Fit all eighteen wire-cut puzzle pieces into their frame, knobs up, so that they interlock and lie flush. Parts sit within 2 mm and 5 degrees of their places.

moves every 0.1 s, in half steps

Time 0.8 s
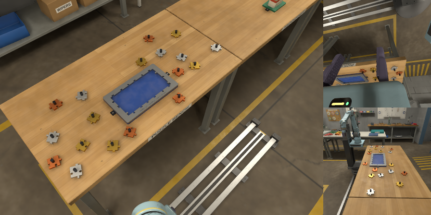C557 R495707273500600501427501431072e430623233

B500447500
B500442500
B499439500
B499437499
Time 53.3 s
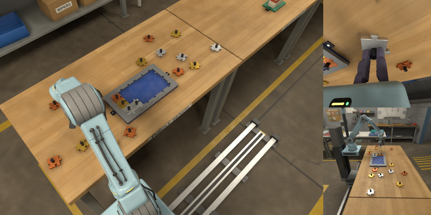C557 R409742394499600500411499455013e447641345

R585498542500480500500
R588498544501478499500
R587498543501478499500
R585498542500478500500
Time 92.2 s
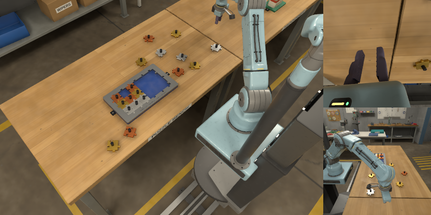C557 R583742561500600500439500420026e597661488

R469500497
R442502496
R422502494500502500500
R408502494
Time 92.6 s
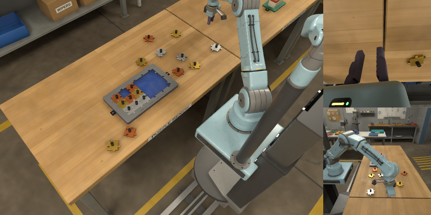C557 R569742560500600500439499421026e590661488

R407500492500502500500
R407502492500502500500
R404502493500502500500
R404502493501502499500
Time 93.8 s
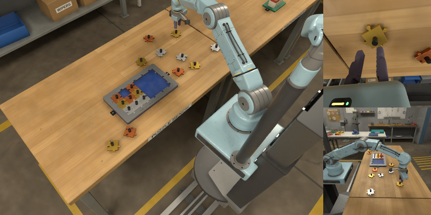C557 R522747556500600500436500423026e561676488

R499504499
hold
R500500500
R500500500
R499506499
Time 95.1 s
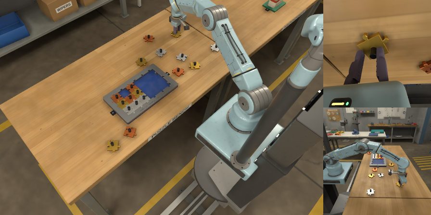C557 R522757555500600500436500423026e561680489

hold
R500500500500500500474
hold
hold
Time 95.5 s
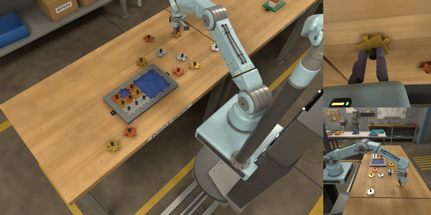C557 R522757555500600500436500423015e561680489

hold
hold
hold
R500496500
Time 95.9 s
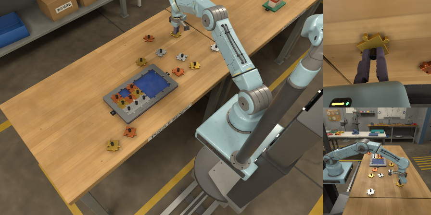C557 R522757555500600500436500423013e561680489

R500484500
R497466497
R489444483
R476430462500502500500
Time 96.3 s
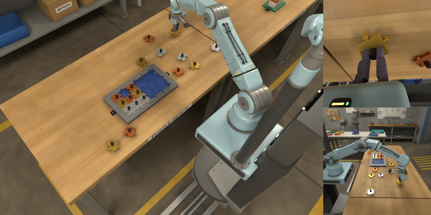C557 R521749553500600500436500423013e561676487

R463442438501506499500
R451466421501508499500
R445486413500508500500
R445492413500510500500
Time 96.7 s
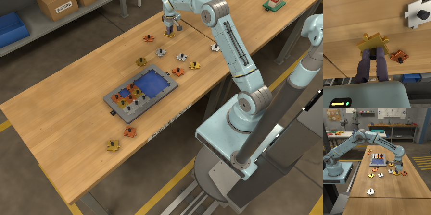C557 R510742535500600500431500427013e557664477

R447496411500510500500
R445498413500510500500
R447498414500510500500
R444498411500510500500
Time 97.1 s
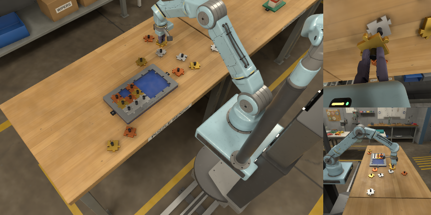C557 R498742516500600500426500433013e551657466

R445498410500510500500
R447498411500510500500
R447498411500510500500
R445498413500508500500
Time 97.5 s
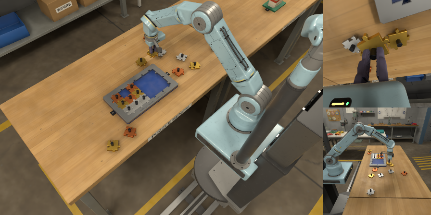C557 R487742496500600501421500439013e544653455

R445498413500508500500
R447498411499510499500
R445498410500510500500
R445498413500510500500
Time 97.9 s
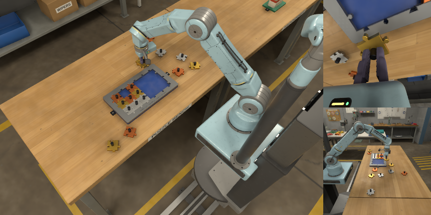C557 R475742477500600500417500445013e538653444

R447498411500510500500
R448500413500510500500
R447500411500510500500
R445498413500510500500
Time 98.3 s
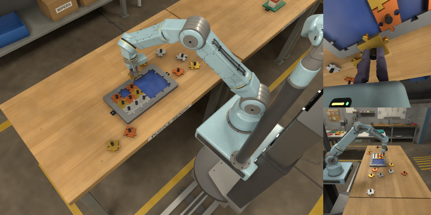C557 R463742457500600500412500452013e531654433

R445500413500508500500
R451506418
R460514435500502500500
R473520454
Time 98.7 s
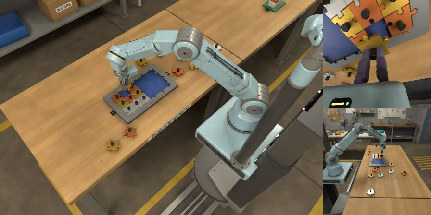C557 R453745441501600500411501455013e524659424

R487522476
R497518494
R500510500
R500502500
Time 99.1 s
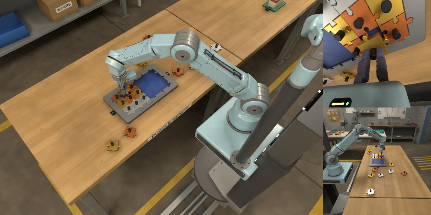C557 R452748439500600500411500455013e522661423

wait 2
R501500499
R503504497
R503506497
R503508497
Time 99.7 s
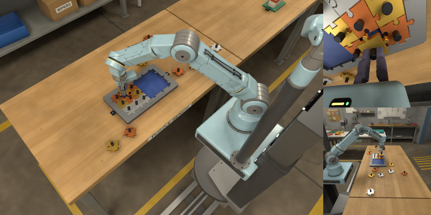C557 R453749439500600500411500455013e522661423

R501508499
R500508500
R500506500
R500506500
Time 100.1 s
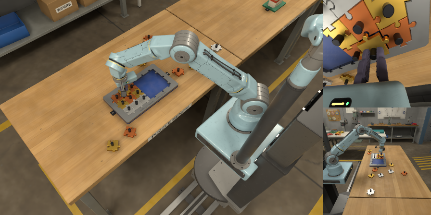C557 R453751439500600500411500455013e522662423

R500508500
R500508500
R500508500
R501510501
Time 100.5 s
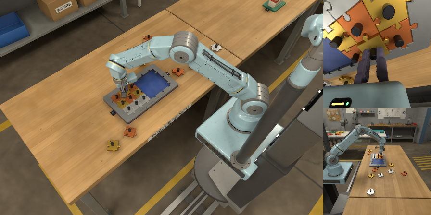C557 R453753439500600500411500455013e521663423

R501510501
R501506499e500502508
R501504499e501502507
hold
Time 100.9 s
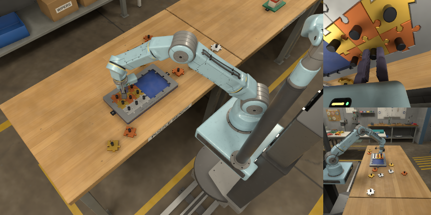C557 R453755439500600500411500455013e521664424

hold
hold
R501502501500500500513
hold
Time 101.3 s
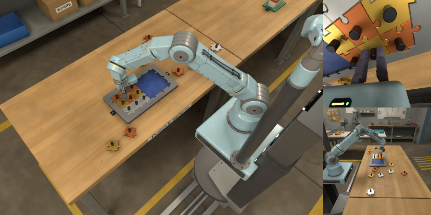C557 R453755439500600500411500455022e521664424

hold
hold
R500494500
R499478499
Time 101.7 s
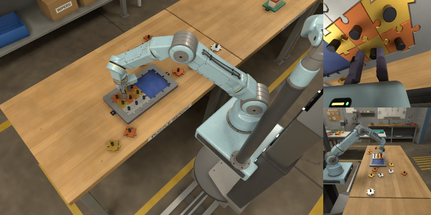C557 R453754439500600500411500455026e521663424

R500458511
R507446535
R518450565
R528468586500502500500
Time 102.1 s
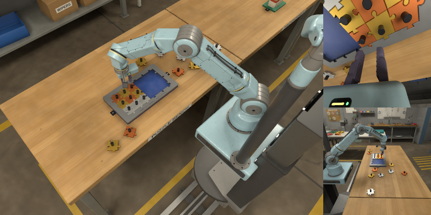C557 R455744449500600500411500455026e525659427

R531490597
R532498601
R532500601
R532500601
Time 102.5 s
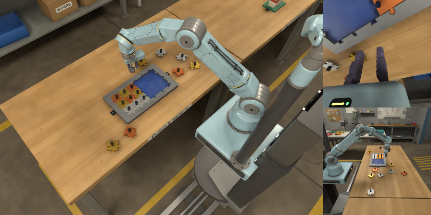C557 R462743471500600500410500455026e529659438

R532500601
R531502600
R528508586
R523512570
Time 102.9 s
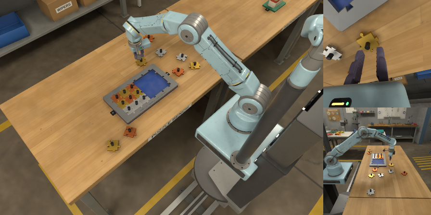C557 R468744491500600500410500455026e532663450

R516516549
R507516527
R503512511
R501506504
